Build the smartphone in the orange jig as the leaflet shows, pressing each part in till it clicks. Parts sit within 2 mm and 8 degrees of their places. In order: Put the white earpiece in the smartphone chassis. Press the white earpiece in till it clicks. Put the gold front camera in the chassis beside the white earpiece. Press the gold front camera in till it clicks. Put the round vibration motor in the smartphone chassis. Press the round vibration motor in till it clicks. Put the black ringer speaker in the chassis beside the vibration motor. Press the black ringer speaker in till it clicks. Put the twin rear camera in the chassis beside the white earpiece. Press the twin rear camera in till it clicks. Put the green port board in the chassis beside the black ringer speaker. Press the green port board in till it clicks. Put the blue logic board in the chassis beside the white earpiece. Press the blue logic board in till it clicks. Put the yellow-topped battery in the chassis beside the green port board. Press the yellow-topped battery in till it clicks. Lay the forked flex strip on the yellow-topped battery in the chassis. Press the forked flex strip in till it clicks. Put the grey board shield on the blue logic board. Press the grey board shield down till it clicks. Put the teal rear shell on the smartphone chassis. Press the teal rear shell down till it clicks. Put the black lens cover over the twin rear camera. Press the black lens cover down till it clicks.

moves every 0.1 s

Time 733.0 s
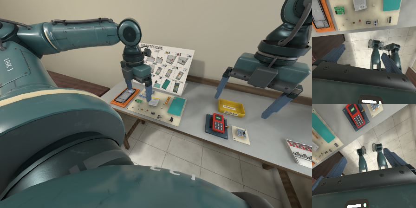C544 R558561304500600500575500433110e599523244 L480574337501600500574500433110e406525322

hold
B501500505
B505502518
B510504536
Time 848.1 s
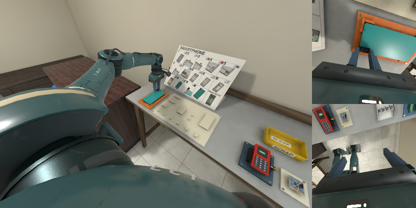C544 R612561227500600499575500433110e614536159 L500616406500600500434500425029e454547347

hold
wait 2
L500499500
L500498500500500500469
hold
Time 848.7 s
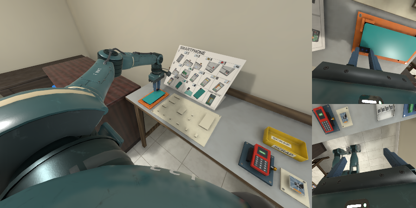C544 R612561227500600499574500433110e614536159 L500616406500600500434500425028e454547347

L500498500
hold
hold
L503501498500501500500
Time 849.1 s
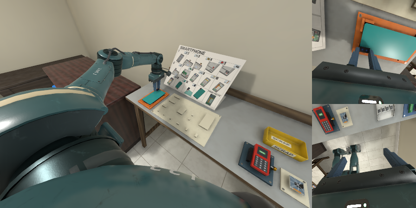C544 R612561227500600499574500433110e614536159 L500615406500600500434500425028e454546347

L505501496
L504501496500501500500
hold
L504501497
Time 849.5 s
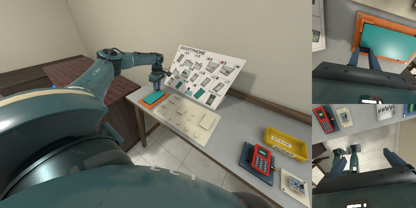C544 R612561227500600499575500433110e614536159 L500616406500600501433501425028e454546347

L504502497
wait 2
L504504497
L504507497
L504510497
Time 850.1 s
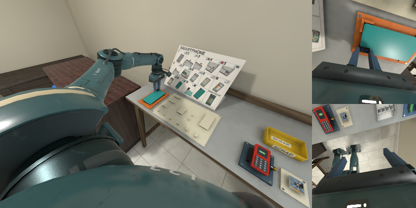C544 R612561227500600500575500433110e614536159 L500616406500600501434501425028e454547347

Re500500501 L504512496e504502500
hold
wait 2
L505510496
L505509496
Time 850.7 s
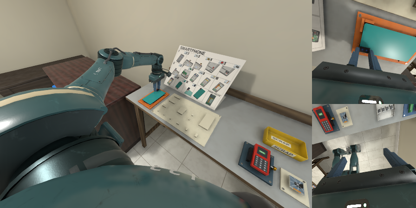C544 R612561227500600500575500433110e614536159 L500616406500600502434501425028e455546347

L505512496
L505515496
hold
L505516496
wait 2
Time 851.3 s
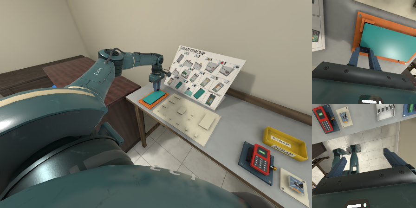C544 R612561227500600500575500433110e614536160 L500616407500600502434501425028e455546348

L505504496
L505494496
L504486494
L502479492499501499540
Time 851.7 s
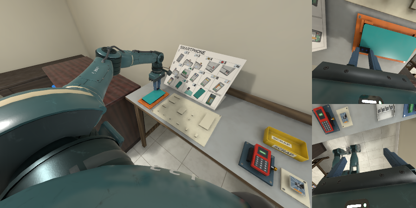C544 R612561227500600499574500433110e614536159 L500612405500600501433501426028e453545347

L496473488499501499540
L490469485498500499540e475482495
L486463484499500499540
L486465483499500500540
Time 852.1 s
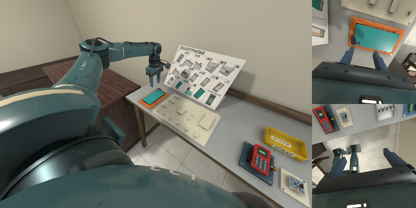C544 R612561227500600499575500433110e614536159 L496599399500600500433501426060e444538345

L488473486500500500540
L491482490500500500540
L495492495499500500536
hold
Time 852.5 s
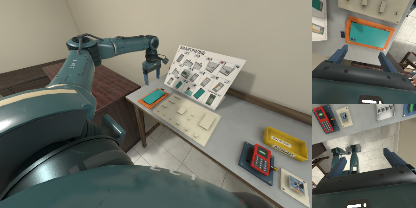C544 R612561227500600499574500433110e614536159 L493592396500600500433500426096e437536343

hold
hold
B501500500
B509504500
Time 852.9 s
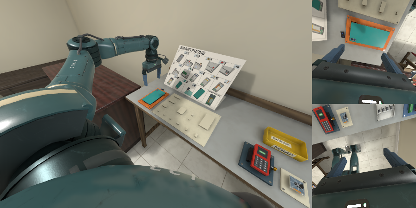C544 R612561227500600499574500433110e614536159 L493592396500600500433500426110e438536343

B521509500
B531513500
B532513501
B521508501
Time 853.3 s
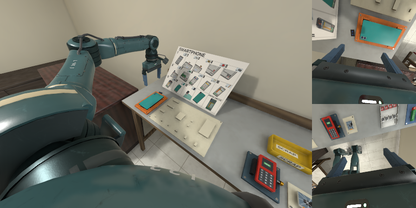C544 R612561227500600499575500433110e613536157 L493593395500600500433500426110e437536341

hold
hold
hold
hold
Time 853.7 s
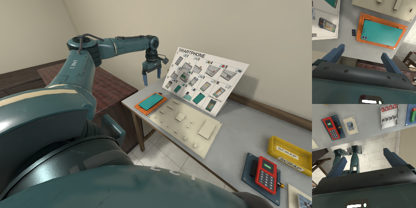C544 R612561227500600499574500433110e614536159 L493593396500600500433500426110e438536344

hold
hold
hold
hold
L502503501500492500460
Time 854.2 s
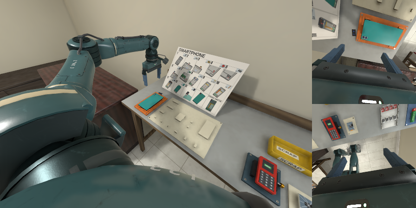C544 R612561227500600499574500433110e614536159 L493593396500600500433500426110e438536343

L505505502500482500460
L508509504500472500460
L510513505500464500460
L511515506499459501460
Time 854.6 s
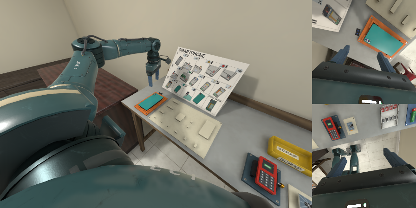C544 R612561227500600499575500433110e614536159 L495595397500600500458500409083e441537344

L511516506499459501460e516503503
L511517506500459500467e515502503
L510519506500459500500e515504503
L510520505500459500500e516507504
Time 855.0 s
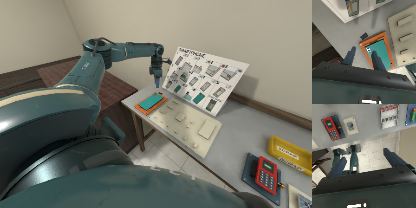C544 R612561227500600499574500433110e614536159 L500603400500600500523500403043e448539346

L510521505500459501500e517508503
L511522506500459501500e519508502
L510522506500461500500
L509519505500467500500
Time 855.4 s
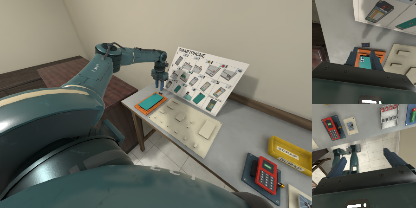C544 R612561227500600499575500433110e614536159 L505612402500600500572500430037e455542347

L506515503500475500500
L503507502500487500500
L501502501
L500500500
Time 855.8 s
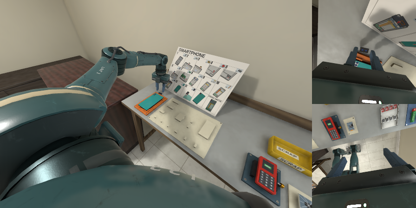C544 R612561227500600499575500433110e614536159 L506616403500600500586500449037e458545347

L500500499500500500500
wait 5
L499500500
hold
hold
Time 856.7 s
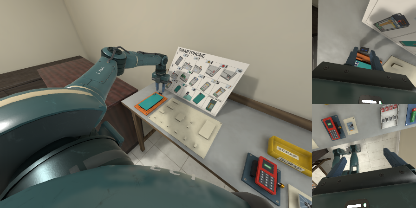C544 R612561227500600499574500433110e614536159 L506616403500600500586500449037e458545347

hold
L501504500
L502509500
L502512499
L501511500
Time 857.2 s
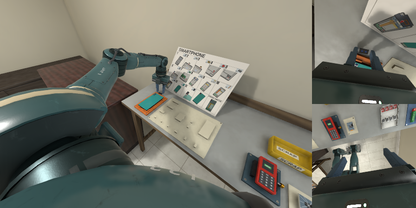C544 R612561227500600499574500433110e614536159 L507619402500600499586500449037e459546347

L500509500
L500506500
hold
hold
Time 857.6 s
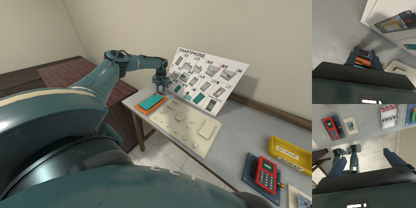C544 R612561227500600499575500433110e614536159 L507621403500600500586500449037e459547347

L500502500500500500489
hold
hold
hold
hold
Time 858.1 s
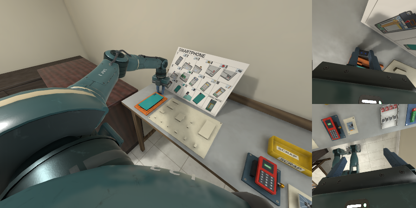C544 R612561227500600499575500433110e614536159 L507621403499600500586501449028e459547347

L501502499500501499497
hold
hold
L500495500499500500500
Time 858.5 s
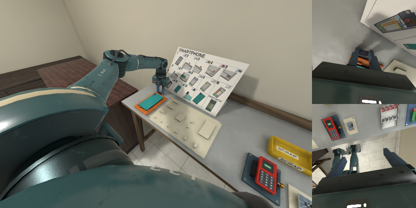C544 R612561227500600499574500433110e614536159 L507621403500600500586500448028e459547347

L501489500
L501485500
L500487499500499500500
L498488499500496500500
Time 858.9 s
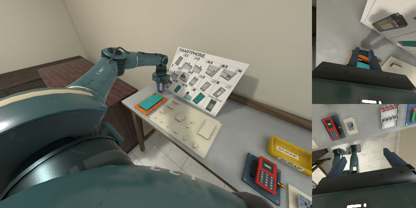C544 R612561227500600499574500433110e614536159 L507616402500600500586500449028e458545347

L497490499500492500500e495490499
L496493497500484500500
L494496494500477500500
L492498493499471500500
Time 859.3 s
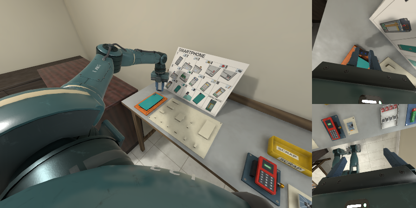C544 R612561227500600499575500433110e614536159 L505613401500600500596500473028e455542347

L491498493499468500500
L491499492499466500500
L490500491500466501500
L490501491500465501500e487495498
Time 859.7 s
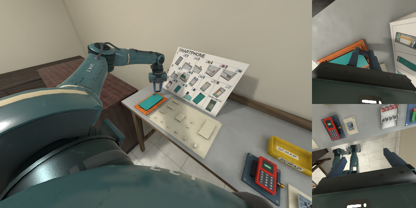C544 R612561227500600499575500433110e614536159 L501613397500600500598500521028e448541346

L491501492500465500500e488494498
L491502492499466500500e488495497
L491502492499467500500
L492503493499472500500
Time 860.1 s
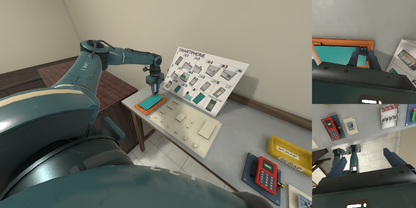C544 R612561227500600499574500433110e614536159 L497614394500600500577500564028e443539345

L495502496500479500500
L497501498500489500500
hold
hold
hold
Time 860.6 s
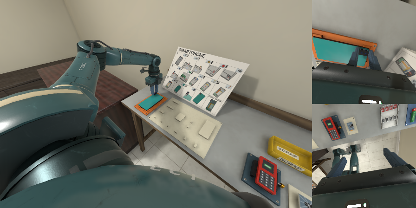C544 R612561227500600499574500433110e614536159 L496614394500600500567500574028e441539345

L500502501
L499504501
L499505501
hold
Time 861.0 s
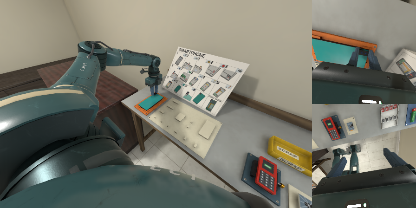C544 R612561227500600499575500433110e614536159 L496615394500600500567500574028e441540345

L500502500
hold
hold
hold
L500500500500500500503
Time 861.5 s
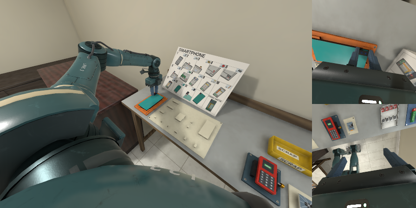C544 R612561227500600499575500433110e614536159 L496616394500600500567500574028e442540345

hold
hold
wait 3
L500497500
L500495500
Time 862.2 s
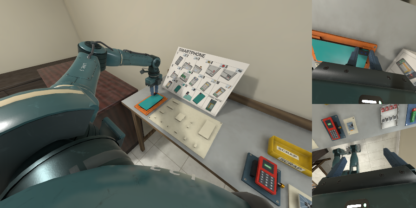C544 R612561227500600499575500433110e614536159 L496615394500600500567500574031e441540345

L502495499
L503498498
L503500498
hold
